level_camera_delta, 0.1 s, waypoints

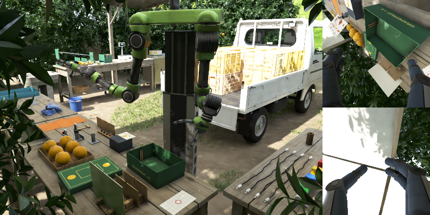R -735 206 1763, -86 -42 -28, 32 -3 -95, 36, tips 0 -27 145, 12 26 147, -12 26 147. L 112 536 1206, -81 57 14, 42 73 -53, 126, tips 0 75 145, 12 -74 147, -12 -74 147. Base. Camera 1590, 0 30 95, 100 1 0

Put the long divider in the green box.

R521609591481533457501t500500501i500500500m500500500 L500500500500499500500 B500500500
